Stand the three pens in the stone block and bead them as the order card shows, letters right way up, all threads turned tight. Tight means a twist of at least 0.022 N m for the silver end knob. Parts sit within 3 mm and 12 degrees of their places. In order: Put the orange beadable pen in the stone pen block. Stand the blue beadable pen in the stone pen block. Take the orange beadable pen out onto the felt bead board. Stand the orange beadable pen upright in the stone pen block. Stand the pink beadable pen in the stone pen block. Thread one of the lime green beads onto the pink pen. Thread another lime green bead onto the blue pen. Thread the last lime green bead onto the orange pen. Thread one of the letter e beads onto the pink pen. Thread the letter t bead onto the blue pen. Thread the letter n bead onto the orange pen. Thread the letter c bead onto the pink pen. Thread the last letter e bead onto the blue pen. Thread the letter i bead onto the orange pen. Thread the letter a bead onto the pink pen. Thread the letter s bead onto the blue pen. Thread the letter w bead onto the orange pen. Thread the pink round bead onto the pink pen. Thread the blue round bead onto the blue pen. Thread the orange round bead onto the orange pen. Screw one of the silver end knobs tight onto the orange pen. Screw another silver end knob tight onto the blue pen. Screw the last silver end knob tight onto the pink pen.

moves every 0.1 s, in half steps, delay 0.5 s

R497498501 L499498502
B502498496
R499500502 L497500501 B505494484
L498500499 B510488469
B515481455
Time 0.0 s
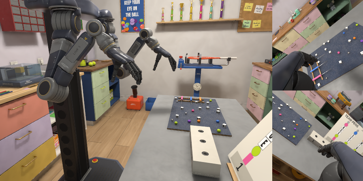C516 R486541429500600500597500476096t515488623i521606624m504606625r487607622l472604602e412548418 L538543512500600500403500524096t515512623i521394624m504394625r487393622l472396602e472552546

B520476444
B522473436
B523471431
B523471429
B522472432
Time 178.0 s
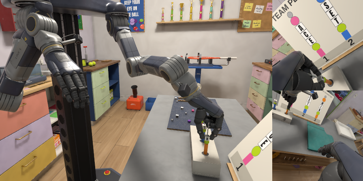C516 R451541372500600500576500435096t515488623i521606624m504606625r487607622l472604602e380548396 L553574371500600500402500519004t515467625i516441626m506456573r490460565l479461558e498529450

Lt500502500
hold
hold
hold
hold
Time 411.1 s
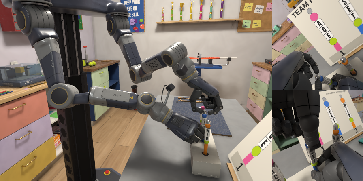C516 R556585389571566524543486411000t515536624i516556625m506545563r490543556l478541551e430549401 L557565390500600500403500524007t517469606i519438609m507455578r490459570l479461563e501540465

Lt497497499i502503499
Lt497497499i503503499
Lt496497499i503504499
Lt497496499i503504499
Lt497496499i502504499
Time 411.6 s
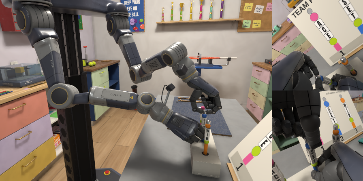C516 R556585389571566524543486411000t515536624i516556625m506545563r490543556l478541551e430549401 L557564390500600500403501524002t518466606i519443608m507455578r490459570l479461563e501540465

Lt498495499
Lt498499500i502501500
Lt497502500i504498500
Lt497503500i504497500
Lt499502500i501496500
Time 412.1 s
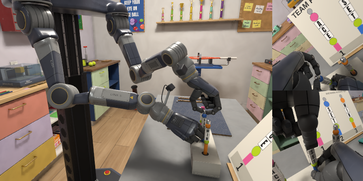C516 R556585389571566524543486411000t515536624i516556625m506545563r490543556l478541551e430549401 L557564390501600500403501524001t512465607i523444609m507455578r490459570l479461563e501540465

L497500501t505502500i496495500
Lt509503500i492495500
Lt510503500i491497500
Lt506501500i494500500
Lt503498500i498503500
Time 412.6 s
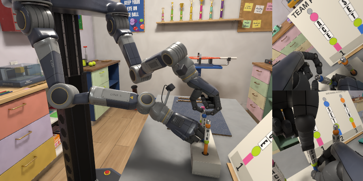C516 R556585389571566524543486411000t515536624i516556625m506545563r490543556l478541551e430549401 L557565390501600500403501524001t507466606i528444609m507455578r490459570l479461563e501540465

Lt500496499i500506499
Lt500496499i501506499
hold
Rt501515494 Lt499498500
Lt498498500i502503499
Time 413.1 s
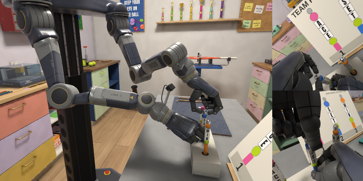C516 R556585389571566524543486411000t515536624i516556625m506545563r490543556l478541551e430549401 L557565390500600500403501524007t518469606i518438609m507455578r490459570l479461563e501540465

Lt496497500
Lt496497499i503504499
Lt496496499i503504499
Lt497496499i503505499
Lt498495499
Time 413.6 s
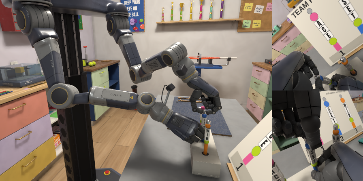C516 R556585389571566524543486411000t515536624i516556625m506545563r490543556l478541551e430549401 L557565390500600500403501524002t518466606i519443609m507455578r490459570l479461563e501540465

Lt499496499
Lt497500500i502499500
Lt496502500i504496500
Lt498503500
Lt503503499i499495499
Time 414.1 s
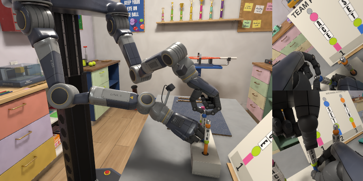C516 R556585389571566524543486411000t515536624i516556625m506545563r490543556l478541551e430549401 L557565390500600500403501524000t512465607i524445609m507455578r490459570l479461563e501540465

Lt508503499i494496499
Lt510503500i490496500
Lt508501500i493499500
Lt504499500i496502500
Lt501497500i500505500
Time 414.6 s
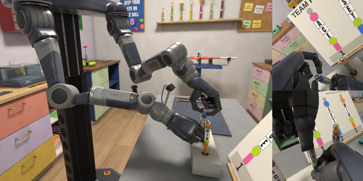C516 R556585389571566524543486411000t515536624i516556625m506545563r490543556l478541551e430549401 L557565390500600500403501524002t507466607i528443609m507455578r490459570l479461563e501540465

Lt500496500i501506500
hold
Lt498498500i500503499
Lt498498499i501503498
Lt497497499i502503499
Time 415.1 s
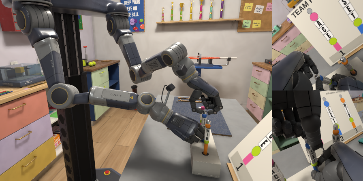C516 R556585389571566524543486411000t515536624i516556625m506545563r490543556l478541551e430549401 L557565390500600500403501524006t519468606i518439608m507455578r490459570l479461563e501540465

Lt496497499i503503499
Lt496496499i503504499
Lt497496499i503504499
Lt497495499i502504499
Li501504499
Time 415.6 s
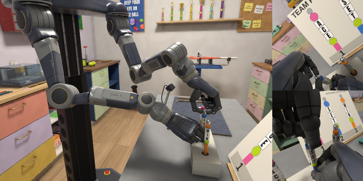C516 R556585389571566524543486411000t515536624i516556625m506545563r490543556l478541551e430549401 L557565390500600500403501524002t517466607i519443609m507455578r490459570l479461563e501540465

Lt498499500i502500500
Lt497502500i504497500
Lt497503500i503496500
Lt500503500i500496500
Lt506503500i495496500
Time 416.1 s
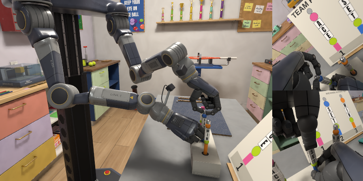C516 R556585389571566524543486411000t515536624i516556625m506545563r490543556l478541551e430549401 L557565390500600500403501524000t511464607i524445609m507455578r490459570l479461563e501540465

Lt510503500i492496500
Lt510502500i492497500
Lt506500499i495500499
Lt502498499i498504499
Lt500496499i500506499
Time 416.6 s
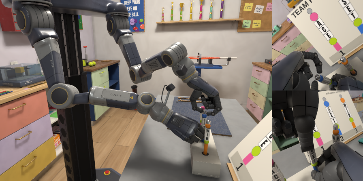C516 R556585389571566524543486411000t515536624i516556625m506545563r490543556l478541551e430549401 L557565390500600500403501524003t507466607i528442609m507455578r490459570l479461563e501540465

Rt501514495i503482492 Lt499496500i501506500
hold
Lt498498500i501503499
Lt498497499i502503498
Lt497497499i503503499
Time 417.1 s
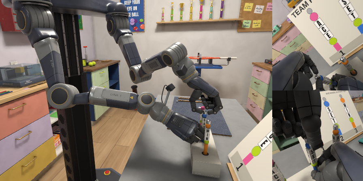C516 R556585389571566524543486411000t515536624i516556625m506545563r490543556l478541551e430549401 L557565390500600500403501524006t519468606i518440608m507455578r490459570l479461563e501540465

Lt496497499i503503499
Lt496496499i503504499
Lt496496499
Lt498495499i502504499
Lt498498500i502501500
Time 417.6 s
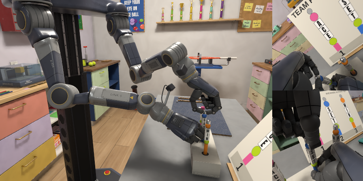C516 R556585389571566524543486411000t515536624i516556625m506545563r490543556l478541551e430549401 L557565390500600500403501524002t517466607i519443609m507455578r490459570l479461563e501540465

Lt497501500i503498500
Lt496503500i503496500
Lt499503500i502496500
Lt504503500i497496500
Lt509503500i493496500
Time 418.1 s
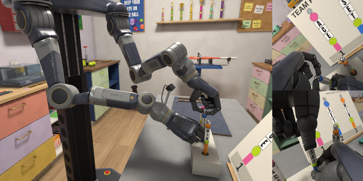C516 R556585389571566524543486411000t515536624i516556625m506545563r490543556l478541551e430549401 L557565390500600500403501524000t510464607i525446609m507455578r490459570l479461563e501540465

Lt510502500i491497500
Li494499500
Lt503499499i497502499
Lt501497499i500505499
Lt500496499i500506499
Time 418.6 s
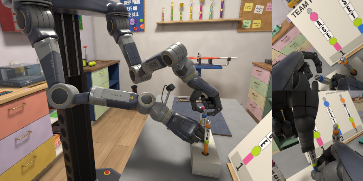C516 R556585389571566524543486411000t515536624i516556625m506545563r490543556l478541551e430549401 L557565390500600500403500524004t509467607i527441609m507455578r490459570l479461563e501540465

Lt499497500
hold
Lt498498499i502503499
Lt497497499
Lt496497499i503503499
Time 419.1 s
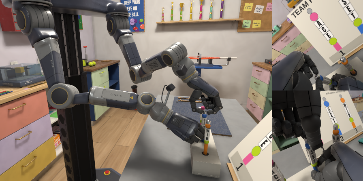C516 R556585389571566524543486411000t515536624i516556625m506545563r490543556l478541551e430549401 L557565390500600500403501524005t518468606i518441608m507455578r490459570l479461563e501540465

Lt496496500i503504499
Lt496496499i503504499
Lt497495499i502505499
Li501504499
Lt498500500i503500500
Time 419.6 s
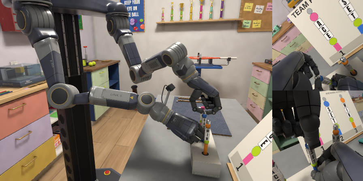C516 R556585389571566524543486411000t515536624i516556625m506545563r490543556l478541551e430549401 L557565390500600500403501524002t516466606i520443608m507455578r490459570l479461563e501540465

Lt496502500i504496500
Lt497503500
Lt501503500i499495500
Lt507503500i494495500
Lt510503500i491496500
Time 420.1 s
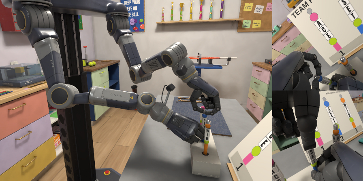C516 R557585389571566524543486411000t515536624i516556625m506545563r490543556l478541551e430549401 L557565390500600500403501524000t510464606i525446608m507455578r490459570l479461563e501540465

Lt509501500i493499500
Li496502500
Lt502498500i499504500
Lt500496499i500506499
Lt499496499
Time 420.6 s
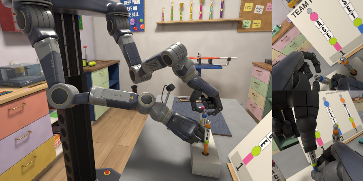C516 R556585389571566524543486411000t515536624i516556625m506545563r490543556l478541551e430549401 L557565390500600500403500524006t512468606i524439608m507455578r490459570l479461563e501540465

hold
Lt498498499i501503499
Lt497498499i502503499
Lt496497500i503503499
Lt496496500i504504499
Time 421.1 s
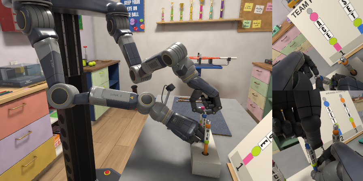C516 R556585389571566524543486411000t515536624i516556625m506545563r490543556l478541551e430549401 L557565390500600500403501524003t519467606i518442608m507455578r490459570l479461563e501540465

Lt496496499
Lt496496499i502504499
Lt497496499
Lt497499500i502501500
Lt496501500i503498500
Lt496502499i503496500
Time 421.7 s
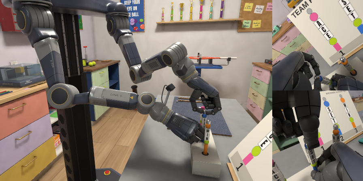C516 R556585389571566524543486411000t515536624i516556625m506545563r490543556l478541551e430549401 L557565390500600500403501524000t514465607i523444609m507455578r490459570l479461563e501540465

Lt500502499i502495500
Lt505503500i497495500
Lt509503500i492496500
Lt510503500i491497500
Lt506500500i494500500
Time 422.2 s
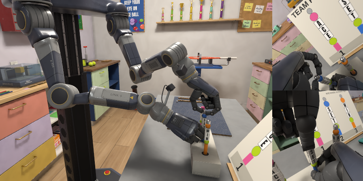C516 R556585389571566524543486411000t515536624i516556625m506545563r490543556l478541551e430549401 L557565390501600500403501524000t508465607i527445608m507455578r490459570l479461563e501540465

Lt503498500i498503500
Lt500496500i500506500
Lt500496499i501506499
hold
Lt499498500
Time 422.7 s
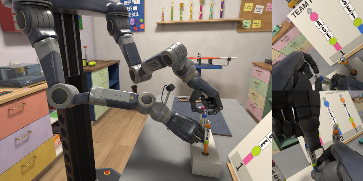C516 R556585389571566524543486411000t515536624i516556625m506545563r490543556l478541551e430549401 L557565390500600500403500524007t517469606i519438608m507455578r490459570l479461563e501540465

Lt498498500i502503499
Lt497497499
Lt496497499i503503499
Lt496496499i503504499
Lt496496499i503504499
Lt497495499i502504499
hold
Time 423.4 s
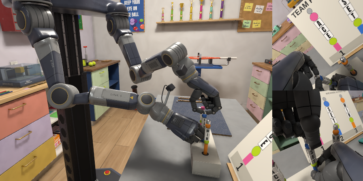C516 R556585389571566524543486411000t515536624i516556625m506545563r490543556l478541551e430549401 L557565390500600500403501524002t517466607i519443609m507455578r490459570l479461563e501540465

Lt497501500i503499500
Lt495503500i504496500
Lt497503500i503495500
Lt502502499i498495500
Lt507503499i493495500
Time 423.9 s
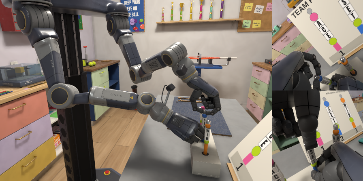C516 R557585389571566524543486411000t515536624i516556625m506545563r490543556l478541551e430549401 L557565390501600500403501524000t511464607i524446608m507455578r490459570l479461563e501540465

Lt510503500i491497500
Lt508501500i493499500
Li497502500
Lt501497500i499505500
Lt500496500i500506500
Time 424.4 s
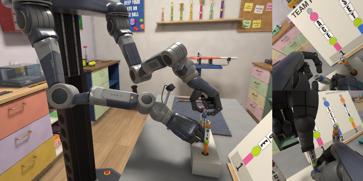C516 R556585389571566524543486411000t515536624i516555625m506545563r490543556l478541551e430549401 L557565390500600500403501524003t508466607i527441608m507455578r490459570l479461563e501540465

hold
Lt499498500i501503499
Lt498498499
Lt497497499i503503498
Lt496497499
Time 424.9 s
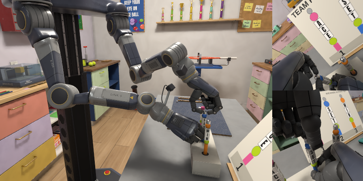C516 R556585389571566524543486411000t515536624i516556625m506545563r490543556l478541551e430549401 L557565390500600500403501524005t518468606i518441608m507455578r490459570l479461563e501540465

Lt496496499i503504498
Lt496496499i503504499
Lt496496499
Lt497496499i501503499
Li501501500
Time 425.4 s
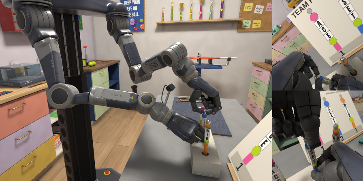C516 R556585389571566524543486411000t515536624i516555625m506545563r490543556l478541551e430549401 L557565390500600500403501524002t516466607i520443609m507455578r490459570l479461563e501540465

Lt498500500i503499500
Lt496502500i503496501
Lt497503500i503496500
Lt501503499i500496500
Rt502514495i503482492 Lt506503500i495496500
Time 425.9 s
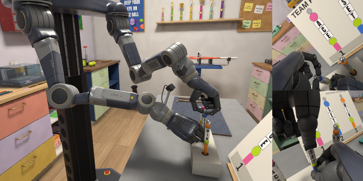C516 R557585389571566524543486411000t515536624i516556625m506545563r490543556l478541551e430549401 L557565390501600500403501524000t510464607i525446608m507455578r490459570l479461563e501540465

Lt509503500i492496500
Lt501500500i499500500
Lt499500500i500499500m500500499r500500499
Lt503502500i496497499m500501496r500501497l500500498
Lt505502500r500501497l500500497
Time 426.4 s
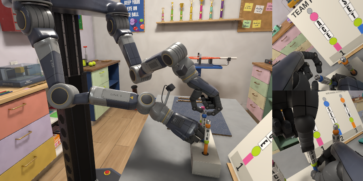C516 R556585389571566524543486411000t515536624i516555625m506545563r490543556l478541551e430549401 L557565390500600500403501524003t509467606i527441608m507455578r490459570l479461563e501540465

Lt504499500i496500500
L498500504
hold
L498500504i500501500
hold
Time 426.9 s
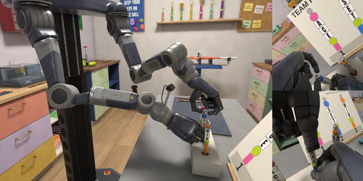C516 R556585389571566524543486411000t516536624i516555625m506545563r490543556l478541551e430549401 L557565390500600500403501524008t515469606i520437608m507456576r490460568l478461562e501540465

hold
Li500501500
Lt500496500i500505500
hold
Lt500501500i501506500
Lt500501499i500502499
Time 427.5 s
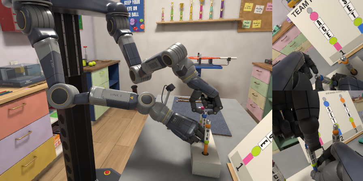C516 R556585389571566524543486411000t516536624i516555625m506545563r490543556l478541551e430549401 L557565391500600500403501524005t517468606i518438608m507457575r490460567l478461560e501541466

Lt501497498i501503498m500500498r500499498l501500498
L497500501502500501500t501494497i501504497m500500497r500500497
Lt501494497i501505497m500500497r500500497l501500497
Lt500493497i501506497m500500497r500500497
Lt500494498m500500497r500500497l500500497
Lm500500497r500500497
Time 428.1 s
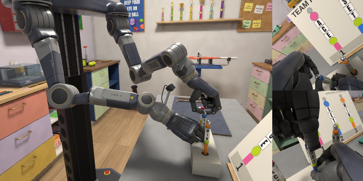C516 R556585389571566524543486411000t516536624i516555625m506545563r490543556l478541551e430549401 L557565391501600500403501524003t517468607i518443609m507457574r490460567l478461560e501541466

Rt500515495 Lm500500497r500500497l500500498
Lm500500497r499500497l500499498
hold
Lt501494497m500500497r500499498l500499498
hold
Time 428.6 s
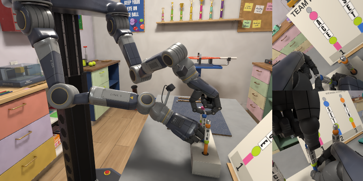C516 R556585389571566524543486411000t516536624i516555625m506545563r490543556l478541551e430549401 L557565391500600501403500524001t517466606i519443608m507456570r491460562l479461556e501540465

hold
Lm500499499r500499499l500499499
hold
hold
Lm500500501r500500501l500500501
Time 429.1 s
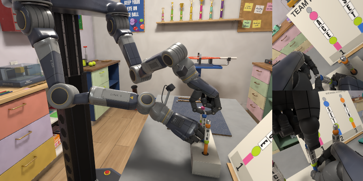C516 R556585389571566524543486411000t516536624i516555625m506545563r490543556l478541551e430549401 L557565391500600500403500524001t518466606i519443608m507456565r490460558l478459553e501540465

Lt500500499i500498499m500501502r500501502l500501502
Lt500502500i500495500m500501503r500501503
Lm500500503l501501502
Lt501502500r500500502
Li499499500m500500502r500500502l500500502
Li499500500
Lt501498499i500503499m500500502l500500501
Lt500495499i501507499r500500501
Lt500491498i501510498
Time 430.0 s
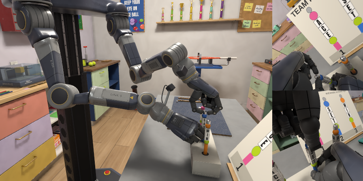C516 R556585389571566524543486411000t516536624i516555625m506545563r490543556l478541551e430549401 L557565391500600500403500524005t518467606i519439608m507456566r491460560l478459554e501540465

Lt499491497i502509497r500500501
Lt499492497l500500501
Lt499492497i502508496m500500501r500500501
Lt498492497
hold
Lt498491496i501509496
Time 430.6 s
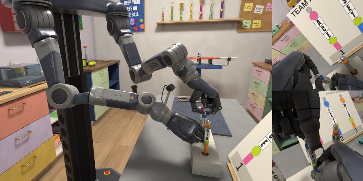C516 R556585389571566524543486411000t516536624i516555625m506545563r490543556l478541551e430549401 L557565391500600500403500524001t519466606i518443608m507456569r491460562l478460556e501540465

Li502509496
Lt499490496
Li500509496
Lt498499500i502501500
Lt497501500i503499500
